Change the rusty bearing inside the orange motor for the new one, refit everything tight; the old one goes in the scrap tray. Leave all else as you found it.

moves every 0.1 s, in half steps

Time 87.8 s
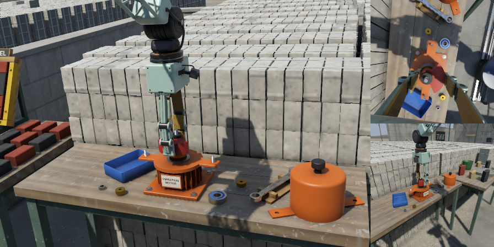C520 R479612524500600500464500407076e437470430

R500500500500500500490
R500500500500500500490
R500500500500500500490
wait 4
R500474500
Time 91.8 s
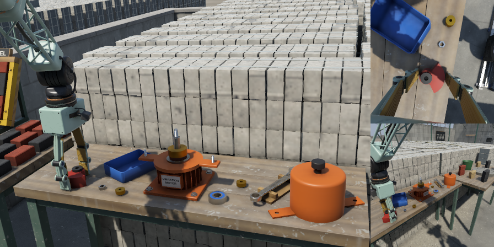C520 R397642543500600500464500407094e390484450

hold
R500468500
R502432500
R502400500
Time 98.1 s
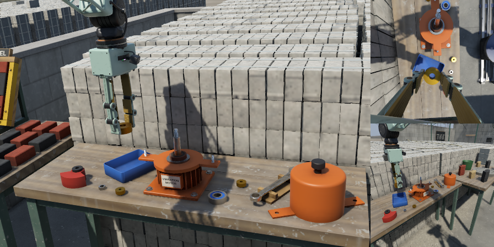C520 R436606553500600499446499416055e413480445

R416548548502502502500
R417548550502504502500
R416548548502504502500
R418552548502504502500
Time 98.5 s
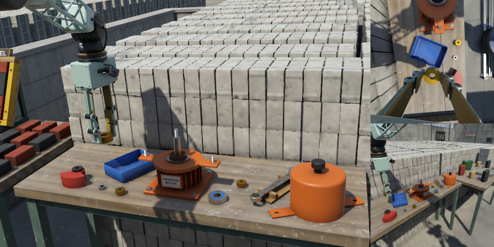C520 R418616564500600499444499417055e403493453

R431566541
R446580534502504502500
R469590519504504501500
R487586507
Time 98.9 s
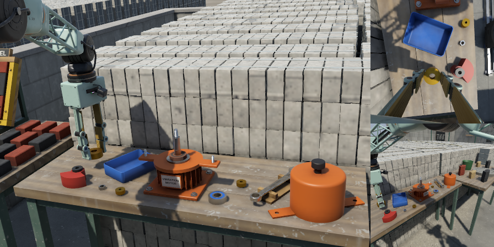C520 R408634569500600499442499418055e396509459

R498564500
R502540502502502502518
R502518500
R502506500500500500500
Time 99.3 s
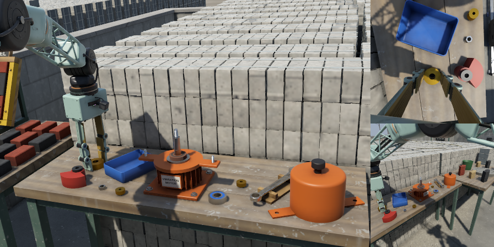C520 R408642570500600500441500419055e396514460

hold
hold
hold
hold
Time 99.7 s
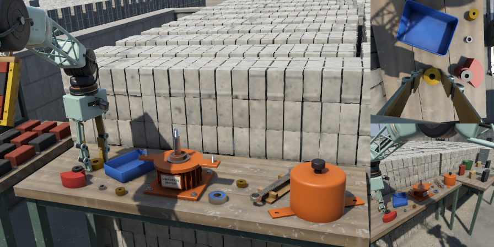C520 R408642570500600500442500419070e396514460

hold
hold
hold
R500468498
R504434497
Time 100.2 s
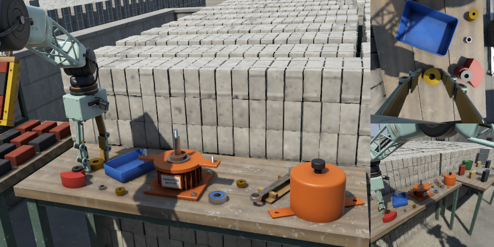C520 R408640570500600500442500419074e396512460

R518408490500502500500
R535410480
R556422466498504500500
R571432457
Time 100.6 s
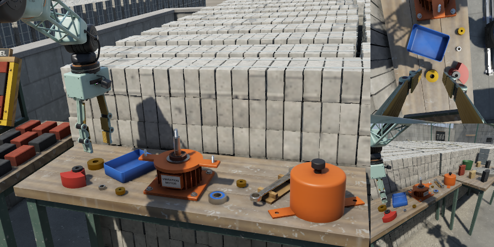C520 R415621566500600501440501420074e400497455

R582446454
R584448452498502500497
R584448452498504500500
R583448450
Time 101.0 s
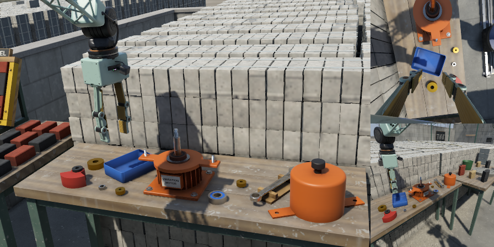C520 R433610556500600501439501421071e410483447

R584448452496504499500
R584448452
R582450452498502498500
R584448452498502498500
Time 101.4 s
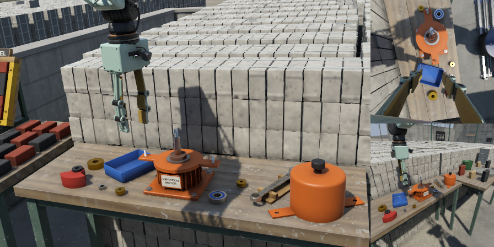C520 R451599545500600501437501422071e419473439

R582448450498504500500
R582450454
R582450452498502498500
R578456455498502498497
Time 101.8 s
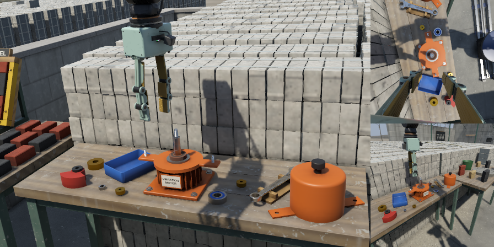C520 R469588535499600501436500423071e429465430

R567484459498504498500
R559514467
R535552480498502498500
R516574490
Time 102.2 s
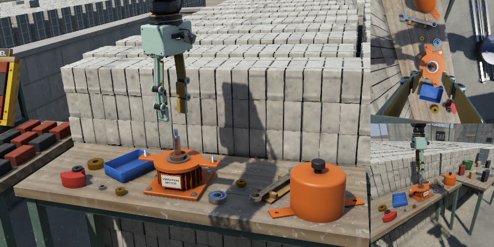C520 R481590528499600501434500425068e435464427

R502588498
R500590500
R498588502
R498584500
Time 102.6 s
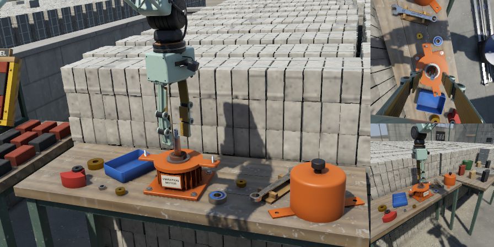C520 R481609528499600499434499425068e438473432

R500568500
R500546500
R500524500
hold
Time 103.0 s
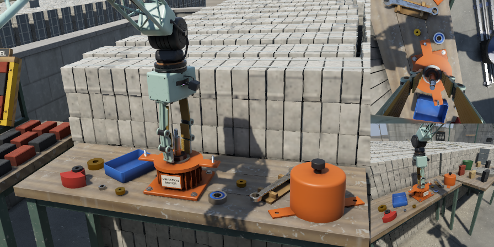C520 R481620528500600500434499425068e439478434

hold
R500498500500502500460
R500500500500502500460
R500500500500500500460
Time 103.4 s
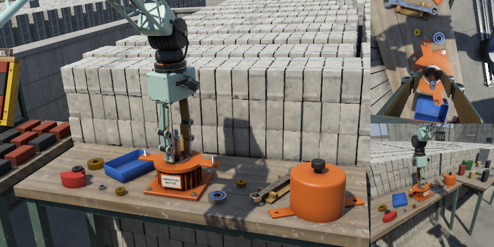C520 R481620528500600500433500425059e438478434

R500500498500500500460
R500500500500500500490
R500500500500500500490
R500500500500500500490
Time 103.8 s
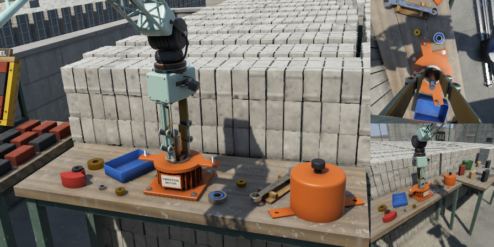C520 R481620528500600500434500425050e439478434

hold
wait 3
R500468500
R500434500
R500408500
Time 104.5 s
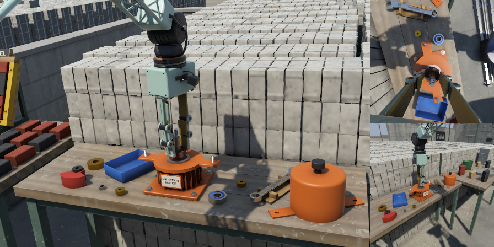C520 R481613528500600500433500425050e438474433

R500412500
R500414500
R496412503
R482428514498502500500
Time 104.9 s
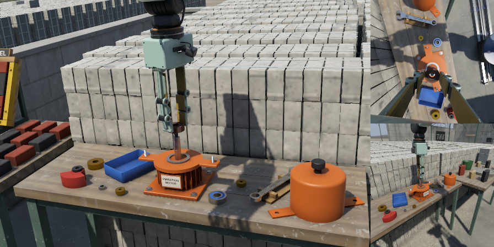C520 R481594528500600500434500425050e435466428

R465450526
R447488540500504500500
R436522546500504500500
R427544552500504500500
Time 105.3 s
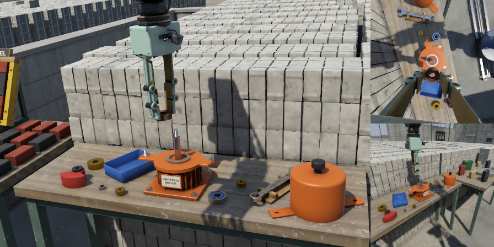C520 R471590535500600500432500427050e430467432

R424550557
R420548558502504500500
R420552558
R423554553502504502500
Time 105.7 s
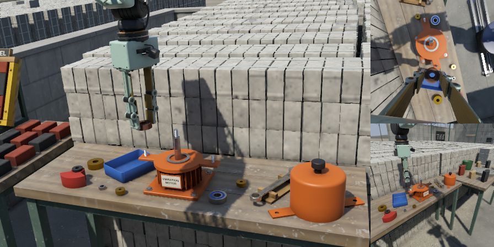C520 R454601547501600499430499429050e421478441

R429558552502504502500
R443574541504504501500
R461588529504504501500
R482580514504504501500
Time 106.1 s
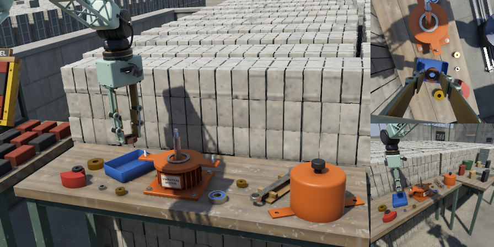C520 R441616556501600499427500431050e415491449

R495562505
R500534498502502502500
R502516500
hold
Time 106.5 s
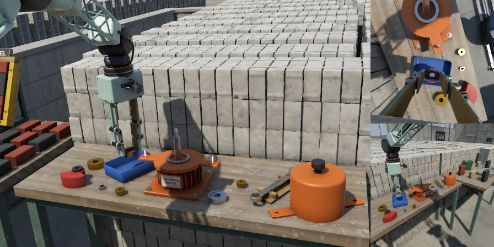C520 R440626557500600500426500432050e415495451

hold
hold
R500520498
R500544498
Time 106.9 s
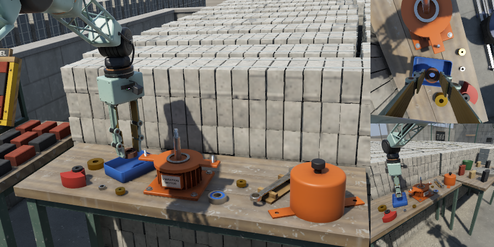C520 R440628556500600500426500432050e415495451

R500560500
R500556500
R500542500
R500528500502500500512
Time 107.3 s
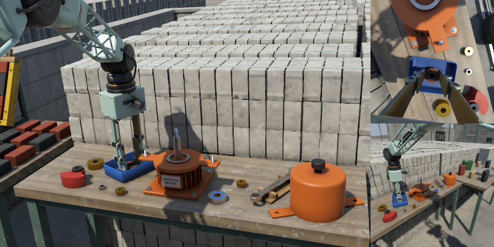C520 R440639556500600500426500432050e416502453

hold
R500504500
hold
hold
hold
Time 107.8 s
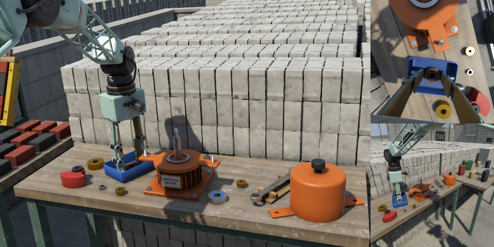C520 R440640556500600500426500432062e416502454

hold
R500468500
R500434500
R500404500
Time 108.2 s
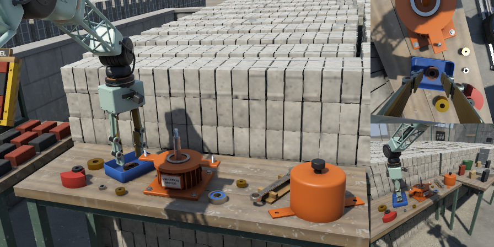C520 R440631556500600501426501432062e415498452

R500398500
R502396498
R507392494
R521400485
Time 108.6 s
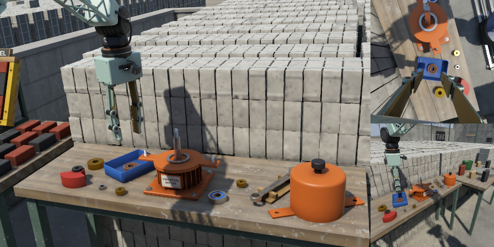C520 R442608556500600501426501432062e414486447

R535410470
R554428454
R568450445498500500503
R579474437
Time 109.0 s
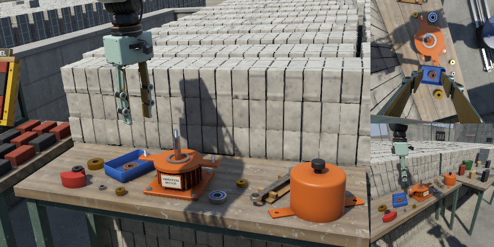C520 R454595546500600501426501432065e419473439

R582490432
R584498431
R584500431
R582500432
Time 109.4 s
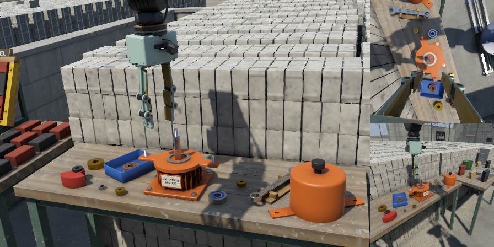C520 R472594531499600501426501432065e429465430

R581500430
R582500432
R584502431
R584506431
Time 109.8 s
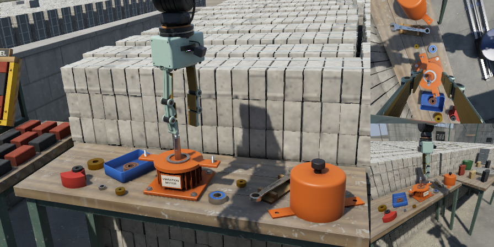C520 R489595517499600501426500432065e439460422

R580514432
R575532437
R566554445498500498503
R549580459
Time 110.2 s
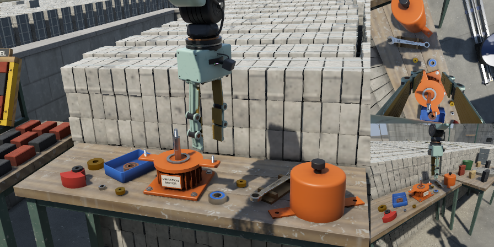C520 R505603504499600501426500432068e449460416

R532592475
R516604488
R505604495
R500588498
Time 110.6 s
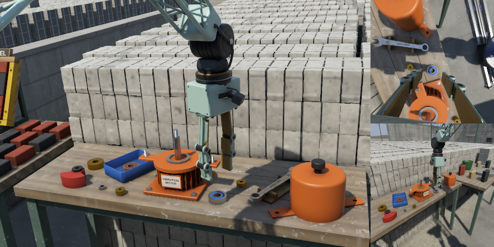C520 R508625502499600500427499432068e456471420

R498566500
R500538500
R500516500
R500504500
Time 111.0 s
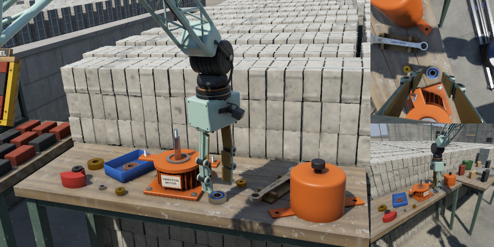C520 R508632502500600500426500432068e457476423

hold
hold
hold
R498518498
R496538499
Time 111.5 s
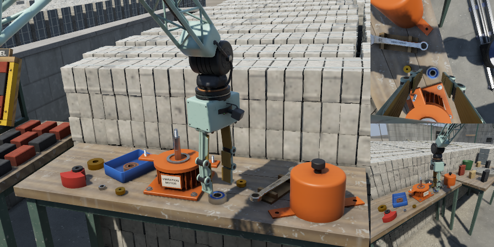C520 R508633502500600500426500432068e457476423

R496546499
R498534500
R500518500
R500508500
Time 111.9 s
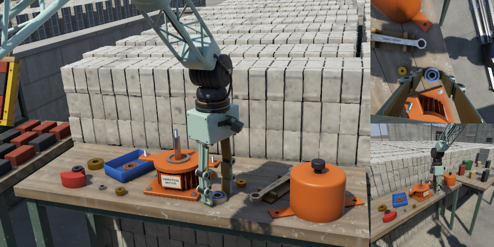C520 R507641502500600500426500432068e458480425

hold
R500498500500500500460
R500500500500500500460
R500500500500500500460
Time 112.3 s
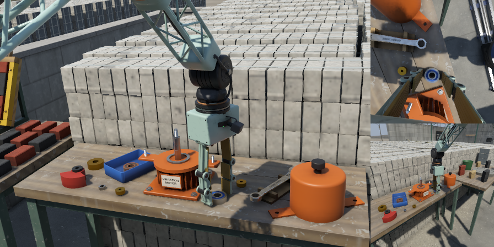C520 R507641501500600500426500432068e458480425

hold
R500500500500500500460
R500500500500500500490
R500500500500500500490
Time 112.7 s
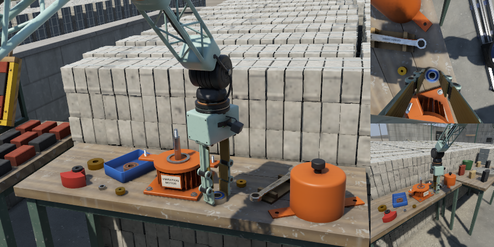C520 R507641501500600500426500432050e458480425

R500500500500500500490
hold
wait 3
R500468500
R500436500500498500500
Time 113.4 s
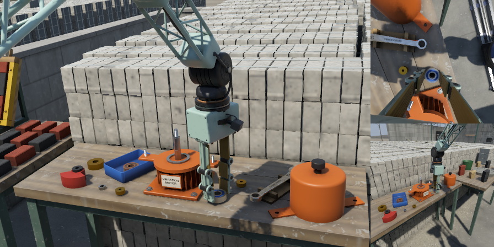C520 R507637501500600500427500432050e458479425

R500404500500494500500
R500396502498492500500
R495392505498492500500
R487392515498494500500
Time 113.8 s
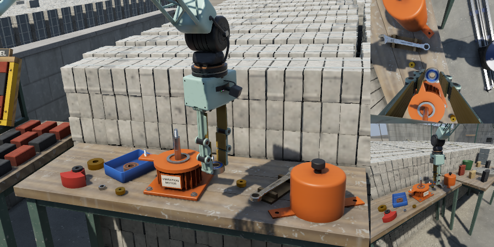C520 R506615502501600501430501428050e453467419

R477400525498494500500
R465406536498492500500
R453416549498492502500
R445430559500494502500
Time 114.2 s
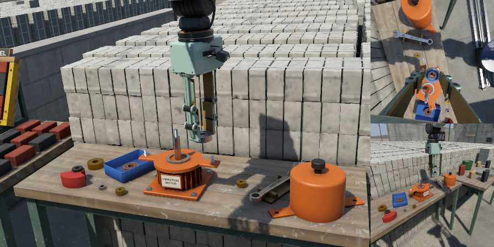C520 R498595510500600500434500425050e446460418

R440444566500494500500
R436452566500492500500
R440470564500492500500
R448490556500494502500
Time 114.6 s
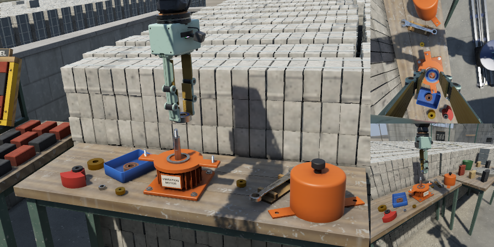C520 R485587524501600499438500421050e438461424

R463522538502496502500
R480544521502496502500
R491536508
R498516502
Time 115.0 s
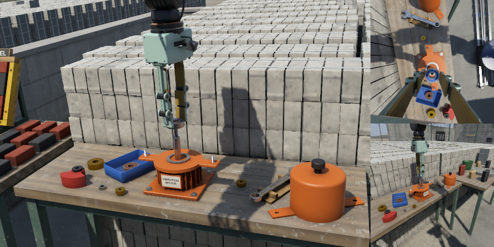C520 R481593528500600499440499420050e435466428

hold
hold
hold
hold
R500518500
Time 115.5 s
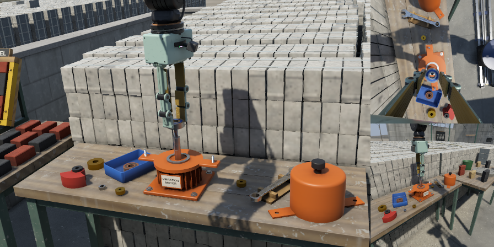C520 R481594528500600500440500420050e436466428

R500536500
R500546500
R500542500
R500546500
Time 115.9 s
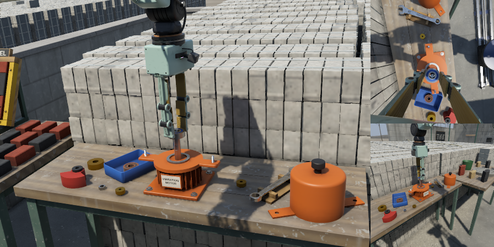C520 R481602528500600500440500420050e437470430

R500558500
R500564500
R500560500
R500548500
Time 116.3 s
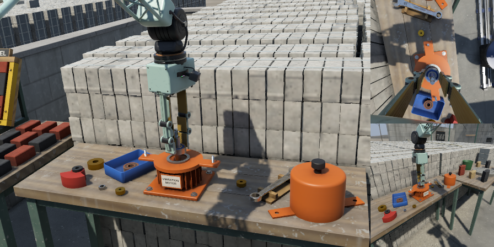C520 R481613528500600499440499420050e438476433

R500536498
R500526498
R500522500
R500524500
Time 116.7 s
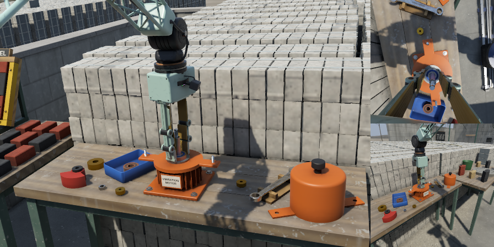C520 R481620528500600500440500420050e439478435

R500526500
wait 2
R500514500
R500504500
R500502500
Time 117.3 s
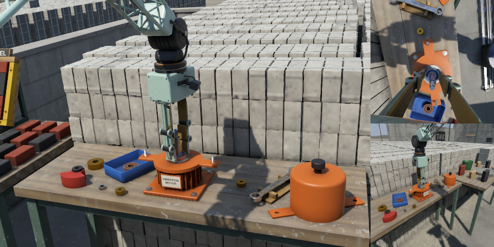C520 R481620528500600500440500420050e439478434

hold
hold
R500502500500500500518
hold
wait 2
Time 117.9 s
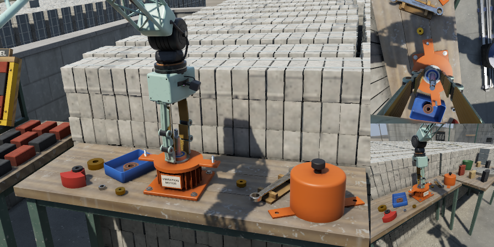C520 R481620528500600500440500420067e439478434

hold
hold
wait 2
R500462500
R500424500
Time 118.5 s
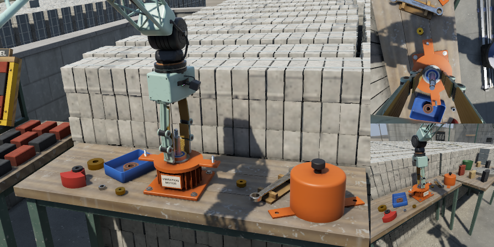C520 R481618528500600500440500420068e438476434

R500392498
R500394500
R498408502
R491430506498498500500
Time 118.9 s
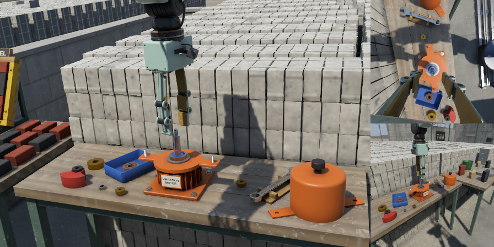C520 R481596528500600501440501420068e436466428

R471474518498496500500
R449510531
R429538541498496500500
R416548548500496500503
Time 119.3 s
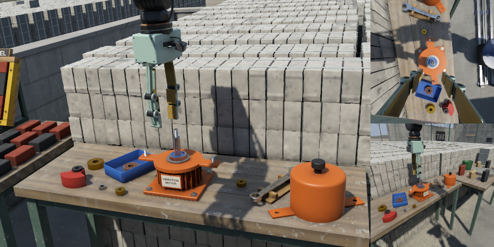C520 R471595534500600500442500419068e430468432

R411552553500496500500
R411550553502494500500
R411554551
R412550549502496502500
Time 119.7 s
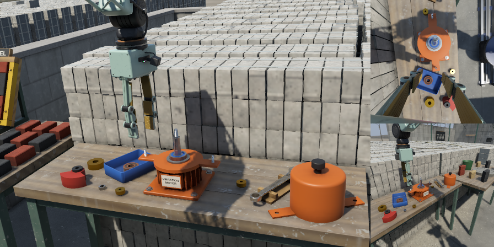C520 R452606545500600499445500417068e420477441

R413550553502494502500
R413552553502494502504
R411550551502496502500
R411552551502496502500
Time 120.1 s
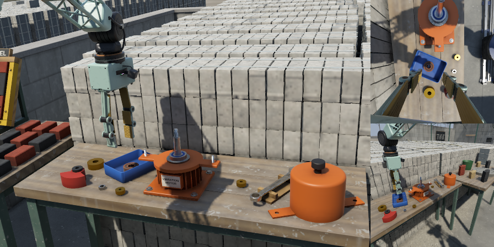C520 R433616555500600499448499415073e410488449

R411554551502496500500
R415552551502494500500
R418548550
R429542543504496501500
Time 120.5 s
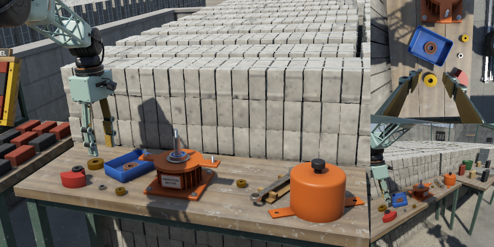C520 R415627566501600498450499413073e399504457

R455528528
R480510512
hold
R502498500
